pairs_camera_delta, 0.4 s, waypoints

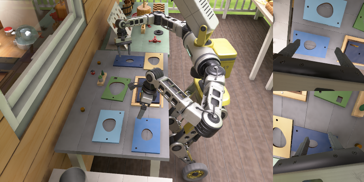R -83 -260 1551, 10 87 48, -94 24 -25, 59. L 21 80 1074, -27 69 67, 11 -67 73, 110. Base. Camera 956, -2 -74 -67

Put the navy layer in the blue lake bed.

R: position x=+11 y=+2 z=+11 rotation rx=+0.5 ry=-20.5 rz=-18.0 | L: position x=+0 y=+0 z=+0 rotation rx=-0.1 ry=+0.0 rz=-0.1 | base forward=+0 left=+0 turn_left=+0.0
